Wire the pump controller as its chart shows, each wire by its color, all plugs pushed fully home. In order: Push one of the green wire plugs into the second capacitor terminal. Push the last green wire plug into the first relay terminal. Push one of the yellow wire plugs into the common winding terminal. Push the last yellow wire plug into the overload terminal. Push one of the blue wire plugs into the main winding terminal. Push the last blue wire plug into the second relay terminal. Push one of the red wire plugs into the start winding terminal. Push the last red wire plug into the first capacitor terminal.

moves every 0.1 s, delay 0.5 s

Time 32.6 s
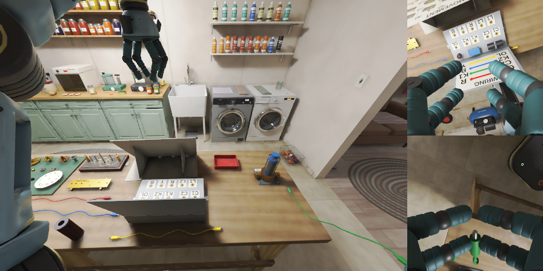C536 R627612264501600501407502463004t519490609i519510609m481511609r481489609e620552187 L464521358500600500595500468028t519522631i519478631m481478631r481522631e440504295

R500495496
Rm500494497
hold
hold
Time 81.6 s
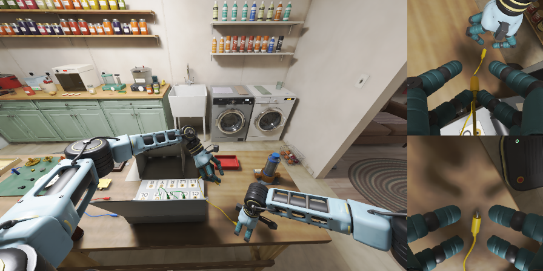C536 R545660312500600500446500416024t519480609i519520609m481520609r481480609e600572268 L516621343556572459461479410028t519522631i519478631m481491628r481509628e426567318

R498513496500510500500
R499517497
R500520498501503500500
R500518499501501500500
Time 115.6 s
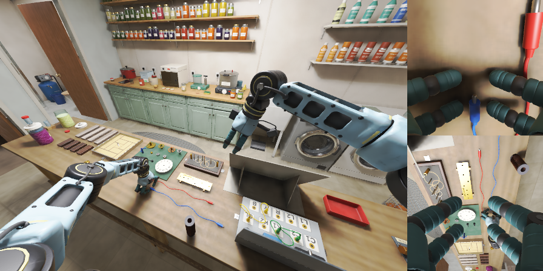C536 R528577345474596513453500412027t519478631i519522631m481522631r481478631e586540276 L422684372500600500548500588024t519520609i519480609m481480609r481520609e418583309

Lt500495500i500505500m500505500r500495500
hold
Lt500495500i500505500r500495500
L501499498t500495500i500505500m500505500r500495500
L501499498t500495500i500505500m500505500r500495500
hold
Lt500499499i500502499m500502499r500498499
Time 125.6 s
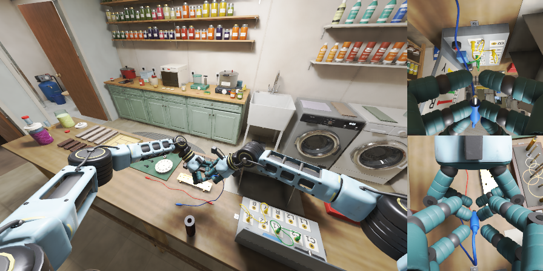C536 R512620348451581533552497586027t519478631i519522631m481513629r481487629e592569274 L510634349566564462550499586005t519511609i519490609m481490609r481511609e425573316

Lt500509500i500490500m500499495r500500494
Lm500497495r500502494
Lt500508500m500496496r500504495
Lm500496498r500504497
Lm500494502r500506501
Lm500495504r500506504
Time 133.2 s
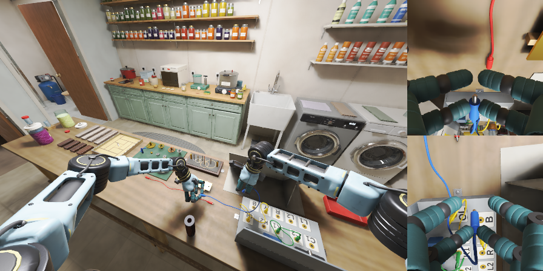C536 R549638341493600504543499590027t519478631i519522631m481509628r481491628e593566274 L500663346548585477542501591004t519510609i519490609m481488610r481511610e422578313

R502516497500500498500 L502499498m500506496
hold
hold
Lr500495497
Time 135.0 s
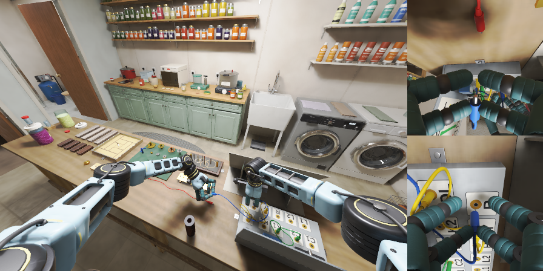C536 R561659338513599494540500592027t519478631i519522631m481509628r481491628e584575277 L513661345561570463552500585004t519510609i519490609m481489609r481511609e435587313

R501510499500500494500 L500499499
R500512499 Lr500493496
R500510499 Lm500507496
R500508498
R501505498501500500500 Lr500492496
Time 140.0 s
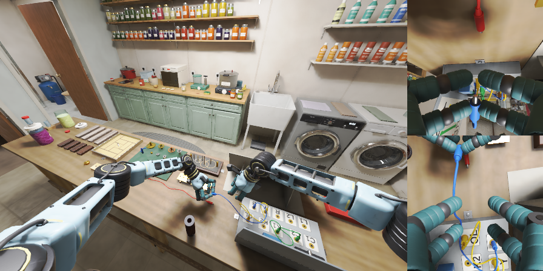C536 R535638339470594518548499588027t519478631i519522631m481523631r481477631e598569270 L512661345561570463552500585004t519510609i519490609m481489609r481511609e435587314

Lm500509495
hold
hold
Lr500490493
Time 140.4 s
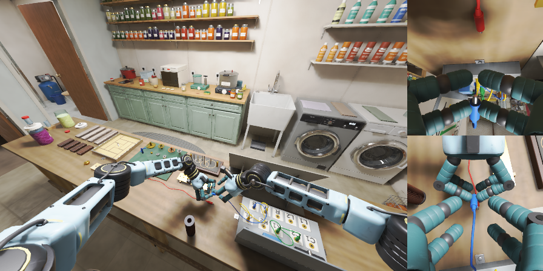C536 R521640341451582529552500586027t519478631i519522631m481523631r481477631e597577268 L513661345561570463552500585004t519510609i519490609m481489609r481511609e435587314

R500502499501500501500 Lm500509494
R499505500503500503500
R498508500504501504500
R498510500505501505500
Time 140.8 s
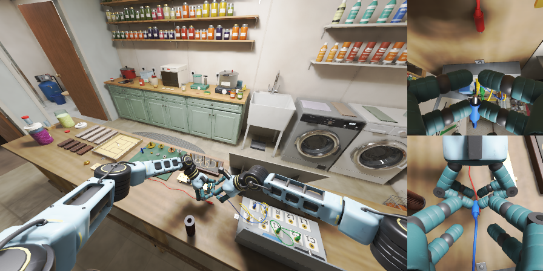C536 R519642341449581531552500585027t519478631i519522631m481523631r481477631e597578269 L513661345561570463552500585004t519510609i519490609m481489609r481511609e435587313

R496510501504501504500
R493511503 Lm500510493
R491509504
R492508504
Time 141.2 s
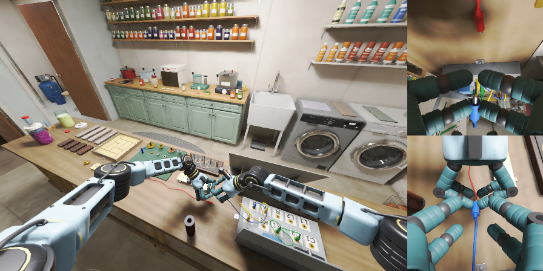C536 R519642341448580531552500585027t519478631i519522631m481523631r481477631e597579268 L513661345561570463552500585004t519510609i519490609m481489610r481511609e435587313

R494504502
hold
hold
hold
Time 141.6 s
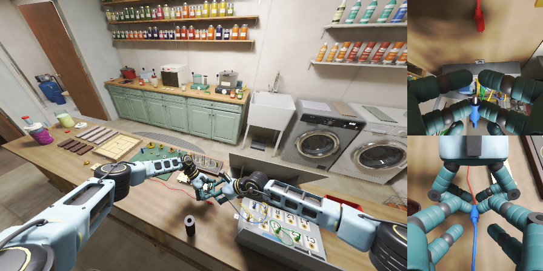C536 R517646342445576535553498585027t519478631i519522631m481523631r481477631e596582267 L512661345561570463552500585004t519510609i519490609m481489610r481511609e435587314

Rm500495500r500505500 Lr500490494
Rm500491498r500509498
hold
Rm500491497r500509497 Lm500510492r500490493
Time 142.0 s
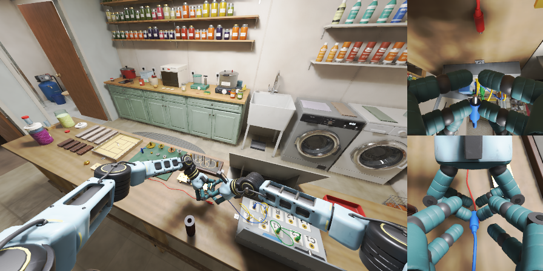C536 R515648344445576536553498585027t519478631i519522631m481523631r481477631e594584268 L513661345561570463552500585004t519510609i519490609m481489610r481511609e435587313

Rm500491497r500509497
Rm500492497r500508497
Rm500492497r500508497
Rm500492496r500508496
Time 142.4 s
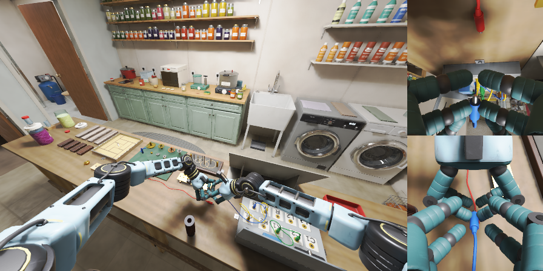C536 R515648344445576536553498585027t519478631i519522631m481518631r481482631e593584268 L513661345561570463552500585004t519510609i519490609m481489610r481511609e435587314

Rm500492496
hold
Lr500490492
Rm500493497
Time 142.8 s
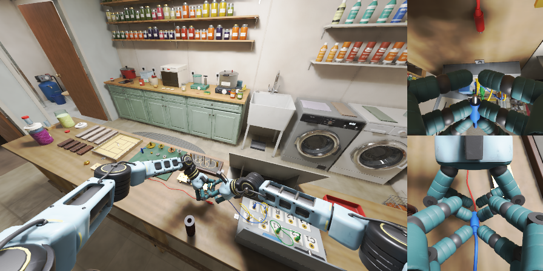C536 R515648344445576536553498585027t519478631i519522631m481509628r481490628e593584268 L513661345561570463552500585004t519510609i519490609m481490609r481511610e435587314

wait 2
Lt500510500i500490500m500499493r500500494
Lm500498493r500502494
Lm500496494r500503495
Lm500496497r500504497
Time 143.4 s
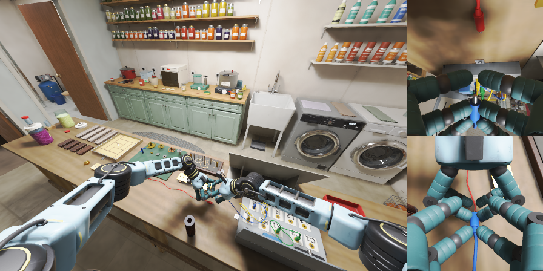C536 R515648344445576536553498585027t519478631i519522631m481508627r481490628e593584268 L513661345561570463552500585004t519510609i519490609m481490609r481510609e435587314

Lm500494502r500505501
Lm500494505r500506504
Lm500495506r500505505
Lm500497504
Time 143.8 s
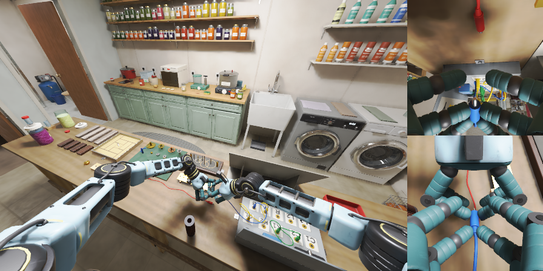C536 R515648344445576536553498585027t519478631i519522631m481509627r481490628e593584268 L513661345561570463552500585019t519518609i519483610m481488605r481512606e435587314

hold
hold
R501499498 L497495500
R502497497 L490487504
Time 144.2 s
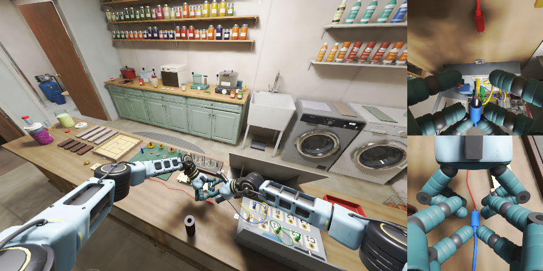C536 R515648344445576536553498585027t519478631i519522631m481509627r481490628e593584268 L513661345561570463552500585024t519520609i519480609m481482606r481517606e435587314

R505492496499501499500 L482475510501506501500
R509487494498503496500 L476464515503516503500
R514483492496505494500 L475460517505526505500
R517482490495506493500 L479462515506533507500
R519482490494506492500 L485468512507535507500
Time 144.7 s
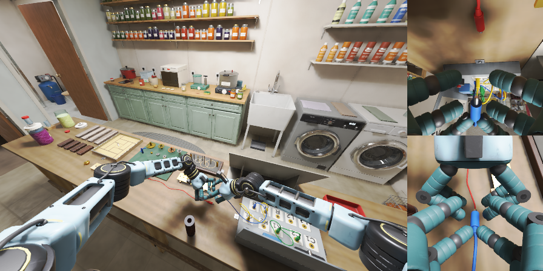C536 R515648344445576536553498585027t519478631i519522631m481509627r481490628e593584268 L512661345561570463552500585024t519520609i519480609m481480609r481519609e435587313

R520483490494506492500 L491474508507536507500
R520484489494505492500 L495480506508536506500
R521485489494505492500 L498484503508536505500
R521486489494506492500 L501488501509536504500
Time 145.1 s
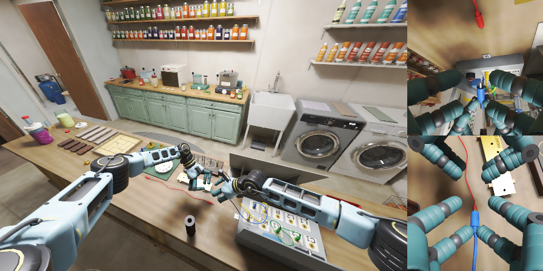C536 R519644342450579535556498583027t519478631i519522631m481509627r481490628e596580268 L504650351551574455567499574024t519520609i519480609m481480609r481520609e435581316

R522488489493506493500 L503491500509536503500
R522490488493506493500 L505495498510536502500
R523491489493506493500 L507498497510535501500
R522492488493506492500 L508501495510535499500
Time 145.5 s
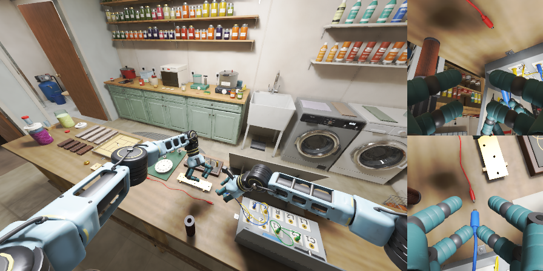C536 R525638339460585533561499579027t519478631i519522631m481509627r481490628e600574267 L500642354524581446591499540024t519520609i519480609m481480609r481520609e449575319

R522494489493505492500 L509503494509535498500
R522496489493505493500 L510505493509535497500
R523498489492506493500e504490498 L511508493509535497500
R523499489492506493500 L512510493508535496500
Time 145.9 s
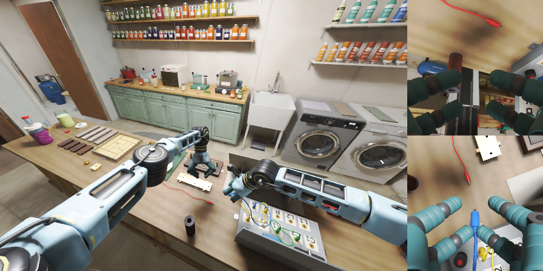C536 R533635335469591529567499574027t519478631i519522631m481509627r481490628e603570266 L501640355500587450600500500024t519520609i519480609m481480609r481520609e465573317

R523501489492506493500 L512512492508535495500
R523502489493506493500 L512514491507535494500e496495502
R522505489492506493500 L512515490506534493500
R522507489492506493500 L512517490505534492500
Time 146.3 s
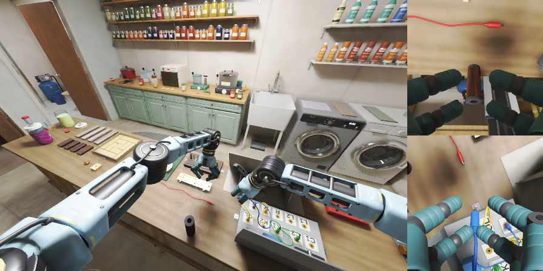C536 R541633332479595523571499570027t519478631i519522631m481509627r481490628e605566265 L504641354484592463591500459024t519520609i519480609m481480609r481520609e465570317

R521509490492506494500 L512519490505534492500
R521511490492506494500 L511522490504535491500
R520514490492506494500 L511523489503535491500
R520517490492506494500 L510524489502535491500
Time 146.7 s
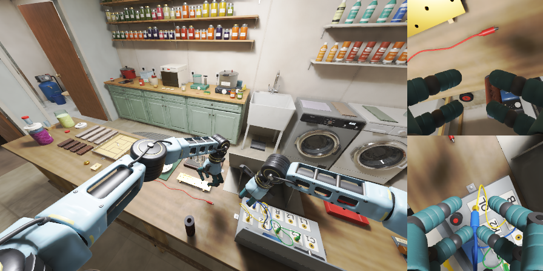C536 R549634328487598515576500565027t519478631i519522631m481509627r481490628e606563264 L508646353477595480567500426024t519520609i519480609m481480609r481520609e463569318

R518520491492505494500 L509525489501534491500
R517525491492506494500 L508528490500534490500
R516529492492506495500 L507530490499535490500
R514532493492506495500 L504529491499533491500
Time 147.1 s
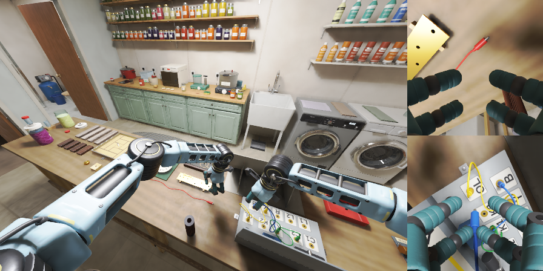C536 R557637324495600506581500559027t519478631i519522631m481509627r481490628e607563263 L512653350481598494532500405024t519520609i519480609m481480609r481520609e461568319

R511533494493505496500 L502527492499529492500
R507531496495503496500 L500523494499522494500
R504526497 L500519496
R502518498 L500513498
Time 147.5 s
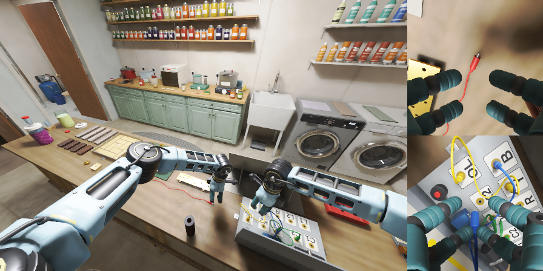C536 R563644321502600497585500553027t519478631i519522631m481509627r481490628e606565264 L516662347491600501491500400024t519520609i519480609m481480609r481520609e458572319

R501510498500500500500
L499502499500500500500
hold
hold
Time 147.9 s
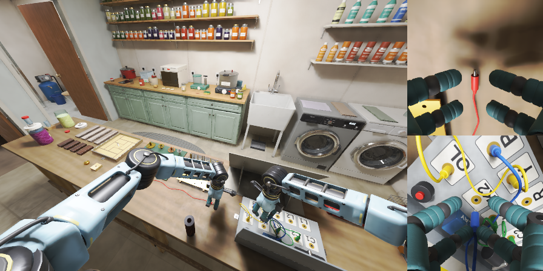C536 R567655320506599488587501549027t519478631i519522631m481509627r481490628e603571266 L517671345499600501459500409024t519520609i519480609m481480609r481520609e456577318

hold
hold
hold
R499499499
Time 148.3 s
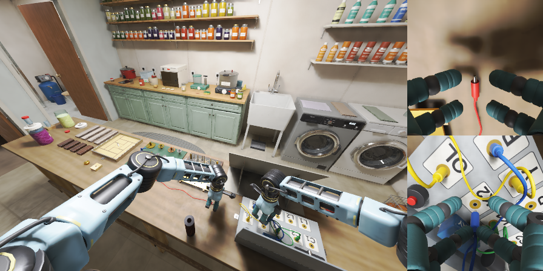C536 R568659319506599488587501549027t519478631i519522631m481509627r481490628e601573267 L517674345500600500457500410024t519520609i519480609m481480609r481520609e457579317

R498499500
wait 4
R500502499498500499500 L500499498
R500505499496500499500
R500507500494500499500
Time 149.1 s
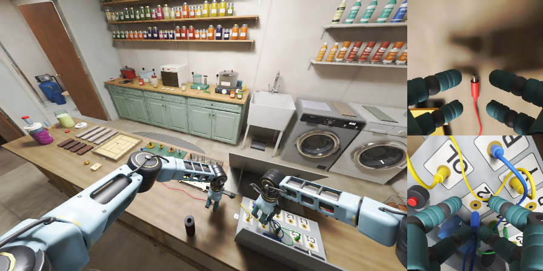C536 R568659320506599488587501549027t519478631i519522631m481509627r481490628e601573267 L517674345500600500457500410024t519520609i519480609m481480609r481520609e457579317

R500508500493500499500
R500508500
R500509499
R500508498
R500506498
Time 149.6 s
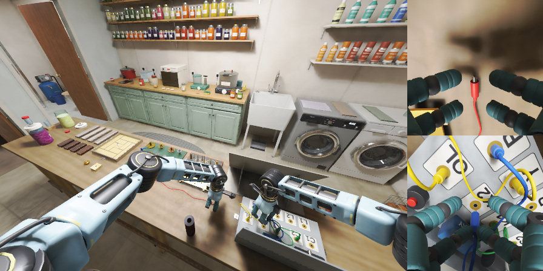C536 R568660320507599486587501549027t519478631i519522631m481509627r481490628e600574268 L517674344500600500457500410024t519520609i519480609m481480609r481520609e457579317

hold
hold
hold
R500504500
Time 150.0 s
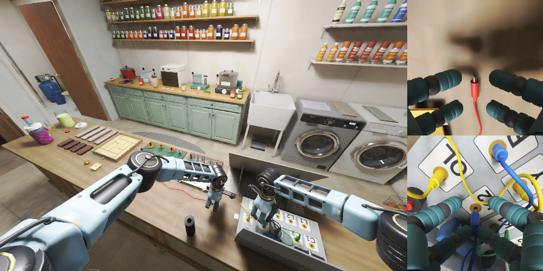C536 R568663320507598480587504548027t519478631i519522631m481509627r481490628e596576269 L517674344500600500457500410024t519520609i519480609m481480609r481520609e457579317

R500506499
R500509499
R500510498
R500511499
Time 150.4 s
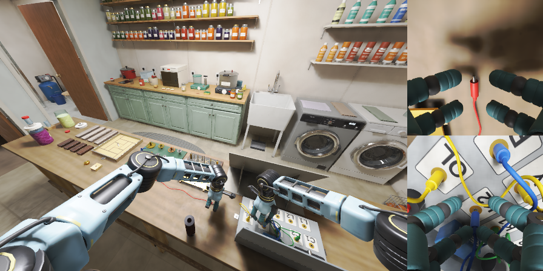C536 R568664320508598480587503548027t519478631i519522631m481508627r481490628e596577270 L517674344500600500457500410024t519520609i519480609m481480609r481520609e457579317

R500512499m500494498
R501513499
R501514498
R501511498
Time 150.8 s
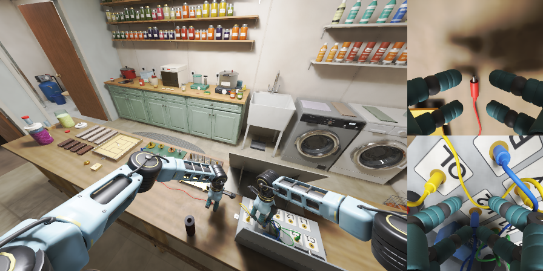C536 R568665320508598480587503548027t519478631i519522631m481508627r481490627e595577270 L517674345500600500457500410024t519520609i519480609m481480609r481520609e457579317

hold
R501508498
R501504498
R501502498
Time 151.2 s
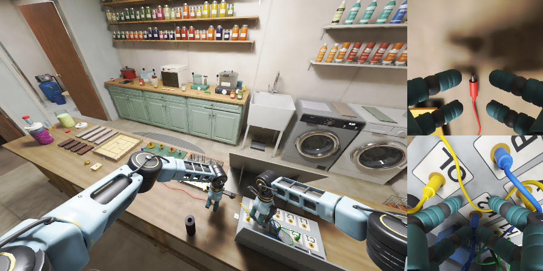C536 R568667321508597479587503548027t519478631i519522631m481507626r481490627e594579271 L518674345500600500457500410024t519520609i519480609m481480609r481520609e458579317

R500500498
R500500498
R500500498
hold
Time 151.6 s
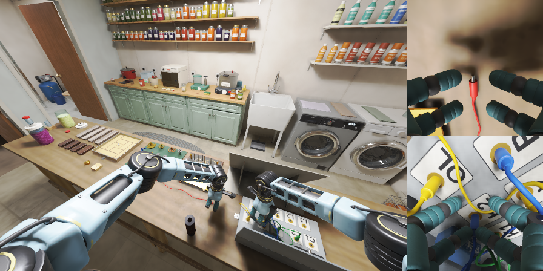C536 R568667321508597479587503548027t519478631i519522631m481507625r481490626e594579272 L518674345500600500457500410024t519520609i519480609m481480609r481520609e458580318

hold
Rm500517505r500486505 L499508500500499500500
Rm500520505r500483505 L499516500500498500500
Rm500522505r500481505 L500523500
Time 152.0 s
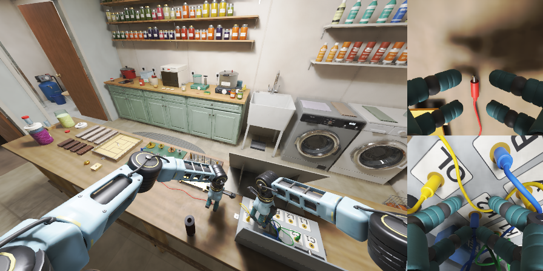C536 R568667320508598479587503548027t519478631i519522631m481508626r481490627e594578270 L517674345500600500457500410024t519520609i519480609m481480609r481520609e457579317

Rm500509502r500492502 L500523499
Rm500499500r500501500 L500519499
Rr500504499 L499514498
Rm500496499 L499508499
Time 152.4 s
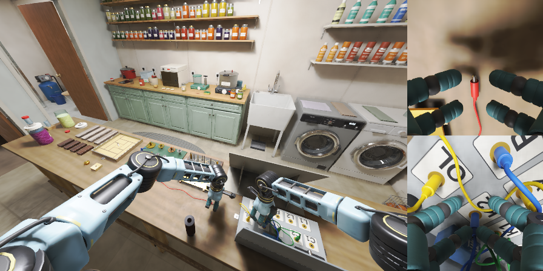C536 R568667320508598480587503548027t519478631i519522631m481509627r481489628e595578270 L517674345500600500458500409024t519520609i519480609m481480609r481520609e458579317

Rr500502499 L499505499
hold
Rm500499500
hold
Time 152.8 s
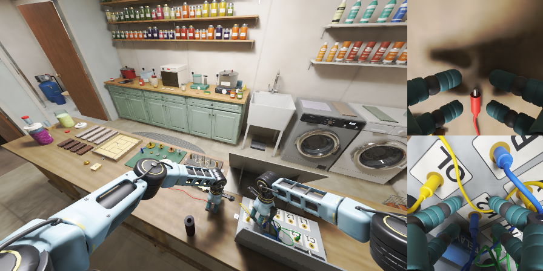C536 R568667320507598480587503548027t519478631i519522631m481527632r481474632e595578270 L517682345500600500459500409024t519520609i519480609m481480609r481520609e461584314

hold
Lt500495500i500505500m500505500r500495500
hold
Lt500495500i500505500
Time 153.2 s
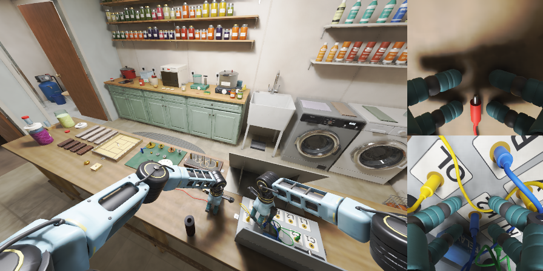C536 R568667320507598480587503548027t519478631i519522631m481523631r481478631e595578270 L517684345500600500459500409023t519520609i519480609m481480609r481520609e462586313

Lt500495500i500505500m500505500r500495500
Lt500495500i500505500m500505500r500495500
Lm500505500
L500500499t500499499i500503498m500503498r500497498
Lt500498498i500504497m500505497r500495497
Lt500497497i500506495m500507495r500493495
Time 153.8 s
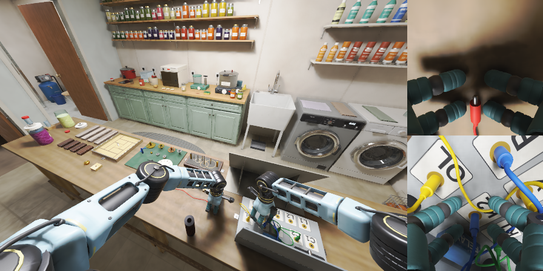C536 R568667320507598480587503548027t519478631i519522631m481522631r481478631e595578270 L517684345500600500459500409015t519515609i519484609m481484609r481515609e462586313

L499500498
Li500503498
hold
L499500499t500502503i500496504m500501501r500499501
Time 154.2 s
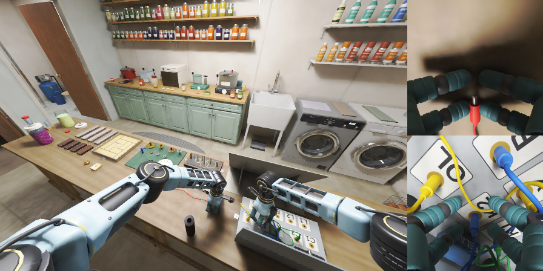C536 R568667320507598480587503548027t519478631i519522631m481522631r481478631e595578270 L517684345500600500459500409005t519511609i519489609m481488609r481512609e462586313

hold
Li500496504r500499502
Lm500502501
R499498500 L499500499r500498501
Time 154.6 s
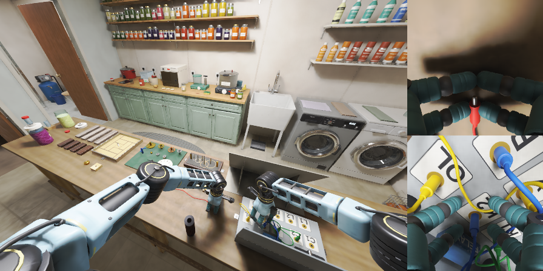C536 R568667320507598480587503548027t519478631i519522631m481522631r481478631e595578270 L517685345500600500459500409000t519508606i519494605m481489608r481511608e462586313

R499488500 L500494499500498500500
R498475500501499500500 L500487500500495500500m500503500
R495460499504495501500 L502477502501486502500r500497499
R492449499507492502500 L503471505501476504500
R489446498509489503500 L503469505501468506500m500504498
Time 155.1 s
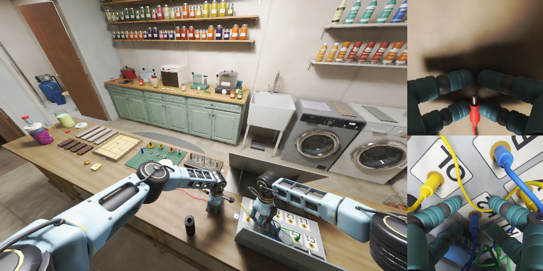C536 R568667320507598480587503548027t519478631i519522631m481522631r481478631e595578270 L517684345500600500459500409004t519510609i519490609m481488609r481511609e462586313

R488448499510488504500e519471490 L504470506500464507500
R486453500510488504500 L503471506500463507500m500504497r500496497
R485457500509488505500 L501473505499464507500m500504497
R484460500509488505500 L499475504499464507500
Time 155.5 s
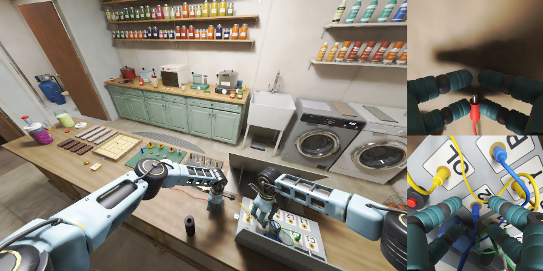C536 R567658320507598483586502551027t519478631i519522631m481522631r481478631e598574269 L518680345499600501468500405004t519510609i519490609m481488611r481512611e461584314

R484462500509488505500 L498476503498464507500m500504496r500496496
R484465500509488505500 L497476503497464507500m500505496r500495496
R484467500509488506500 L496476502496464507500
R483470500508488506500 L495477500496464506500
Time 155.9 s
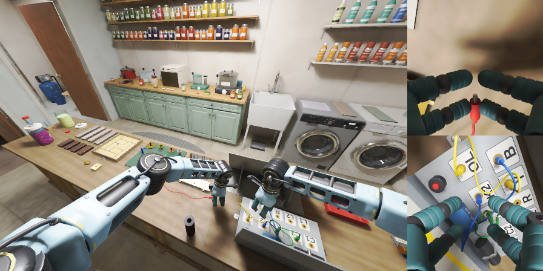C536 R563641321505600496578499562027t519478631i519522631m481522631r481478631e605565266 L519670348491600499509499400004t519510609i519490609m481489611r481512611e464580315

R483472500508488507500 L494478498495464505500m500505496r500495496
R482475500508488507500 L493478497495464505500
R482476501508488507500 L492478496494464504500
R482478501508488507500 L491478495494464504500
